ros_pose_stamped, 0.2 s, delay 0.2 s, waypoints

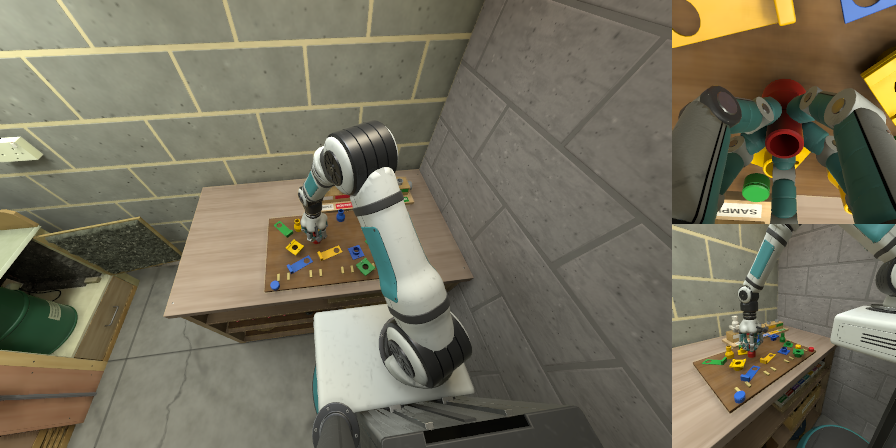R 544 201 68, 0 0 -100, 74 67 0, 17, tips 0 -17 146, 16 -5 146, 10 13 146, -10 13 146, -15 -5 146. Base. Head -7 54. Camera 15 180 876, 58 -7 -81, -12 -99 0
pose: {position: {x: 0.5435, y: 0.2009, z: 0.0684}, orientation: {x: 0.406, y: 0.914, z: 0.002, w: 0.000}}
gripper: {position: 0.0174}
thumb: {thumb_x: 0.0000, thumb_y: -0.0169, thumb_z: 0.1459}
index: {index_x: 0.0165, index_y: -0.0053, index_z: 0.1462}
middle: {middle_x: 0.0103, middle_y: 0.0134, middle_z: 0.1459}
ring: {ring_x: -0.0096, ring_y: 0.0131, ring_z: 0.1458}
little: {little_x: -0.0154, little_y: -0.0049, little_z: 0.1463}
base: {forward: 0.0000, left: 0.0000, turn_left: 0.000}
head: {pan: -0.120, tilt: 0.948}

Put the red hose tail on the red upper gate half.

pose: {position: {x: 0.5805, y: 0.1782, z: 0.1364}, orientation: {x: 0.410, y: 0.912, z: -0.002, w: 0.001}}
gripper: {position: 0.0027}
thumb: {thumb_x: 0.0000, thumb_y: 0.0028, thumb_z: 0.1338}
index: {index_x: -0.0114, index_y: 0.0043, index_z: 0.1259}
middle: {middle_x: -0.0066, middle_y: -0.0094, middle_z: 0.1271}
ring: {ring_x: 0.0065, ring_y: -0.0089, ring_z: 0.1263}
little: {little_x: 0.0121, little_y: 0.0047, little_z: 0.1257}
base: {forward: 0.0000, left: -0.0002, turn_left: 0.000}
head: {pan: -0.126, tilt: 0.945}
